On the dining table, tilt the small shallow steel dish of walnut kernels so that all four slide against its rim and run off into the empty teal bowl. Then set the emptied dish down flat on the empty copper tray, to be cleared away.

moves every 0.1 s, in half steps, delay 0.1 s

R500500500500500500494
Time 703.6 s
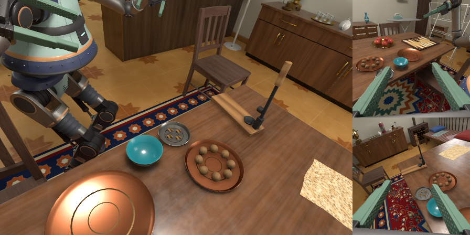C543 R458543355584537541528534411080e382587336 L484561468496523403402482500080e445590564

R502504501498498499500
R503512505497496497490
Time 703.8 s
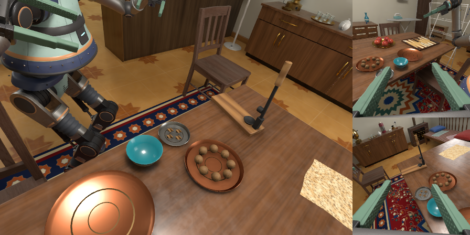C543 R458544356583537541529534411070e382587336 L484561468496523403402482500080e445590564

R508528512495492496500
R513546516491486492494
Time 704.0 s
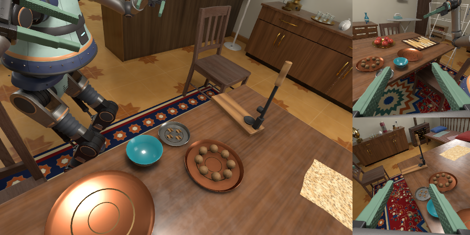C543 R459547357583536543533531411065e381590337 L484561468496523403402482500080e445590564

R519564521488480490500
R524576528483476489495
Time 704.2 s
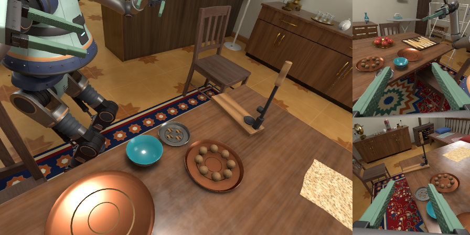C543 R461555360580535548542525413059e381595340 L484561467496523403402482500080e445590564

R527588530478474489500
R527592530474474491494
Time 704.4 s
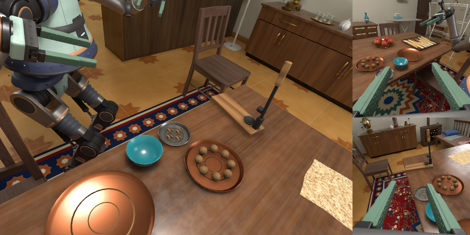C543 R464565363577536553551515415054e380600344 L484561467496524403402482500080e445590564

R527590527474476494500
R529588524473476496495
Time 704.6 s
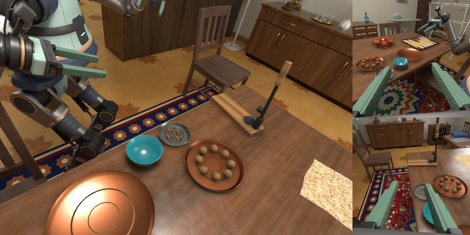C543 R467572366574539555557508418052e380604347 L484561467496524403402482500080e445590564

R531588523471478497500
R529584521470480499494
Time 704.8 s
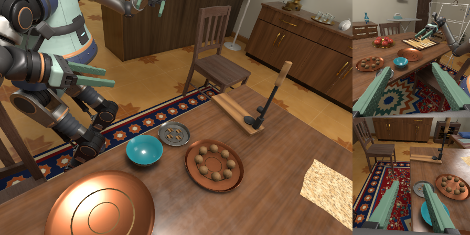C543 R471584369568545557566497425043e380605348 L484561467496524403402482500080e445590564

R527584520469480500500
R530582517467482502495
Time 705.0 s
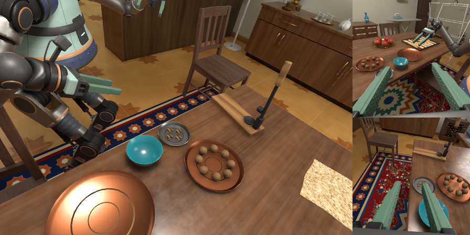C543 R474593371564552557571488431037e380605348 L484561468496524403402482500080e445590564

R531578515467484502500
R531574515466484500494
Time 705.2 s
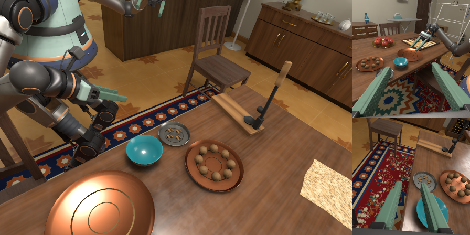C543 R477602373560560554576480437032e381604347 L484561468496524403402482500080e445590564

R531572513465484502500
R532568511466486503495
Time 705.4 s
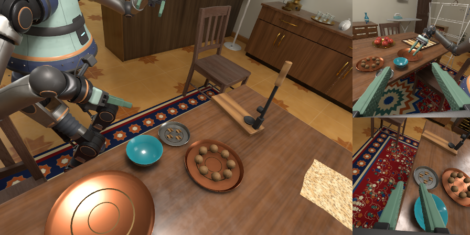C543 R481610374556567549579473445026e383602345 L484561468496524403402482500080e445590564

R532566511468488504500
R534562510465488505494
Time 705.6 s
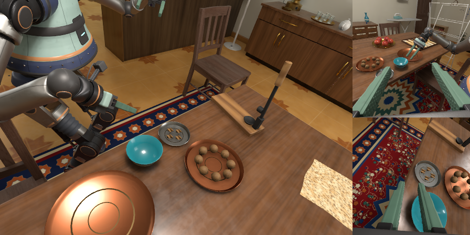C543 R483615375554572545582470451025e386600343 L484561467496524403402482500080e445590564

R536558509465490505500
R538554511465490505495
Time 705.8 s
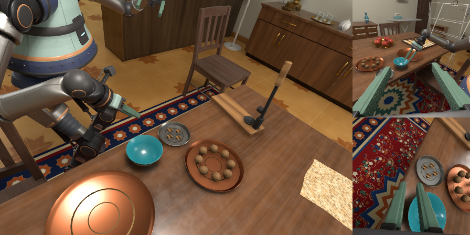C543 R487622376550578537584465459019e391598341 L484561468496524403402482500080e445590564

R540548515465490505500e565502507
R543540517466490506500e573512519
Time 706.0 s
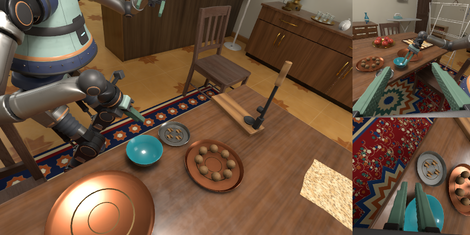C543 R493628378547585526587461469014e398598342 L484561467496524403402482500080e445590564

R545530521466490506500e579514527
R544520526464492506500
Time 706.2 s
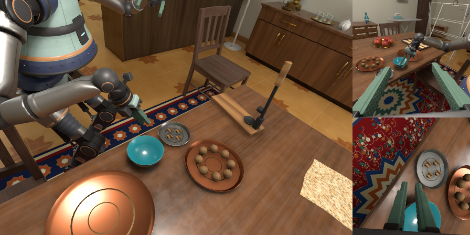C543 R498631381544588516589460478014e407599344 L484561467496524403402482500080e445590564

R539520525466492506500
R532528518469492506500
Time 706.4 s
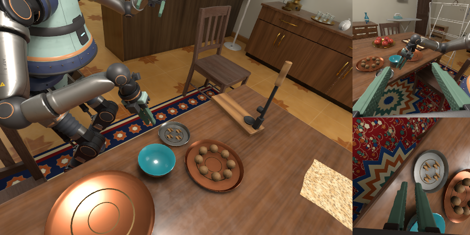C543 R502633383541591506590460486014e415600348 L484561468496523403402482500080e445590564

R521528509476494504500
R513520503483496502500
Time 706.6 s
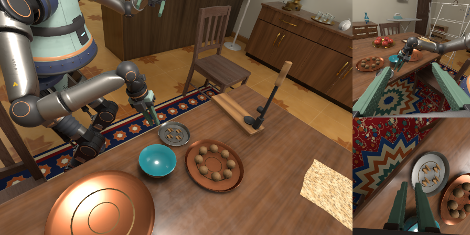C543 R504636384540592499591460491014e420601351 L484561468496524403402482500080e445590564

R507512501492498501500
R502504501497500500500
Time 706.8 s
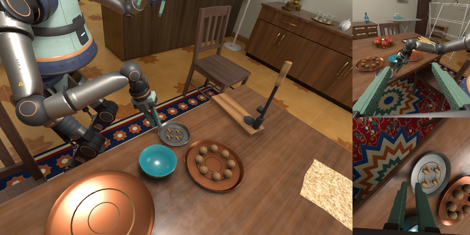C543 R505637384540592497591460493014e421601352 L484561468496523403402482500080e445590564

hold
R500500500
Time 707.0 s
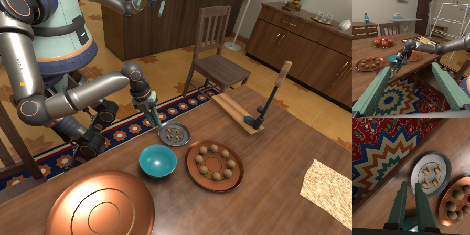C543 R505637384540592497591460492014e421601352 L484561468496523403402482500080e445590564

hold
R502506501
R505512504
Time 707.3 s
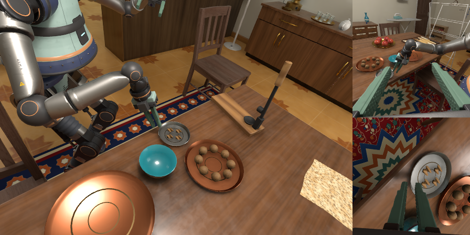C543 R505638384540592497591460492014e421601352 L484561468496523403402482500080e445590564

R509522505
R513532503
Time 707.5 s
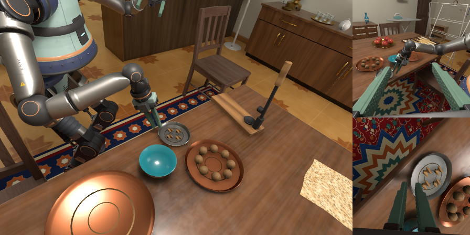C543 R506640385540592497591460492014e421602353 L484561468496523403402482500080e445590564

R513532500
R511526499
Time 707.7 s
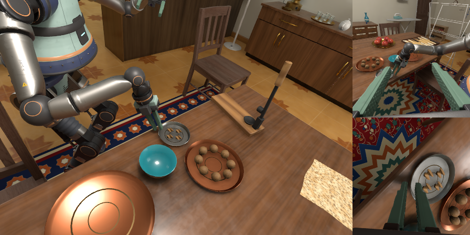C543 R508644385540592497591460492014e422603354 L484561467496523403402482500080e445590564

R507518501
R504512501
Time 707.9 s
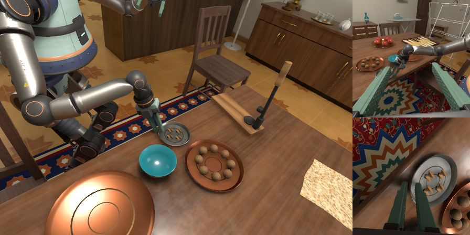C543 R508646385540592497591460492014e422603355 L484561468496523403402482500080e445590564

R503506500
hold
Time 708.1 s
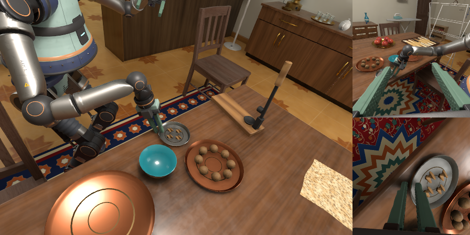C543 R508646385540592497591460492014e422603355 L483560468496523403402482500080e445590564

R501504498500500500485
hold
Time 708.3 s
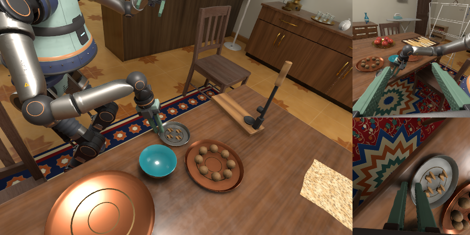C543 R508646385540592497591460492013e422603355 L483561468496523403402482500080e445590564

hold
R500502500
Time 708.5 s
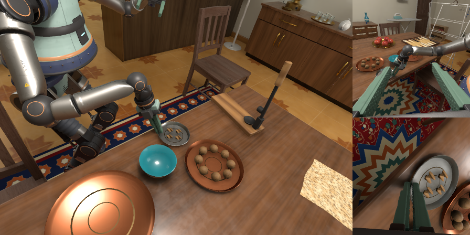C543 R508646385540592497591460492002e422603355 L484561468496523403402482500080e445591564

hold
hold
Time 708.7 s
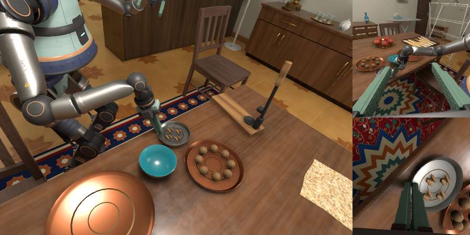C543 R508646385540592497591460492002e422603355 L484561468496523403402482500080e445590564

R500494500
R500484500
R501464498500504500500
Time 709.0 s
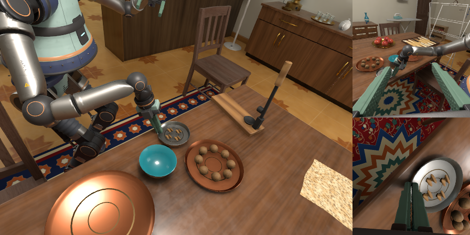C543 R508646385539592497592460493002e422603355 L484561467496523403402482500080e445591564

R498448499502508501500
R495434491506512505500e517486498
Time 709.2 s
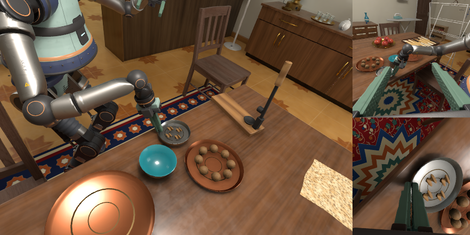C543 R508641385539592496592461491002e424602354 L484561467496523403402482500080e445590564

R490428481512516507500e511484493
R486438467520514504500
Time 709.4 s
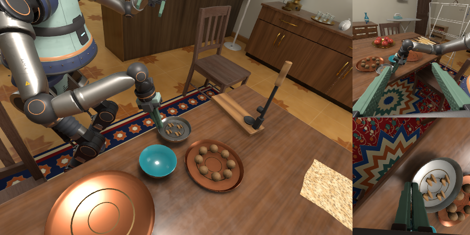C543 R507632383536593498592464483002e425600354 L484561468496523403402482500080e445590564

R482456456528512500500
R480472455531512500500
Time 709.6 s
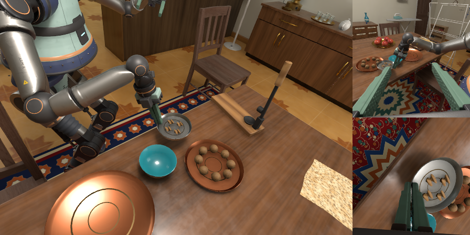C543 R505627378536593506591467475002e422598350 L484561468496523403402482500080e445590564

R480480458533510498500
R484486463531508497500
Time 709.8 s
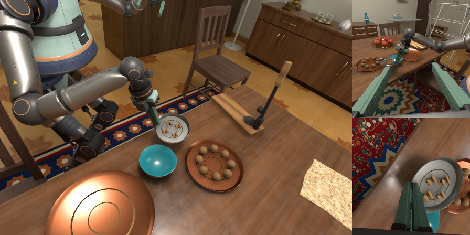C543 R503625373536592516590470467002e418597347 L484561468496523403402482500080e445590564

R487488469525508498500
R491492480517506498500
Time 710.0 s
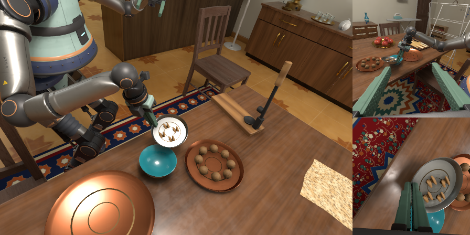C543 R502623370538589525588473462002e414597345 L484561467496523403402482500080e445590564

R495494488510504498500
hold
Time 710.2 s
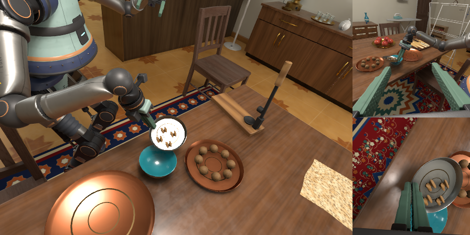C543 R501623368538588528588475459002e412597344 L484561467496523403402482500080e445590564

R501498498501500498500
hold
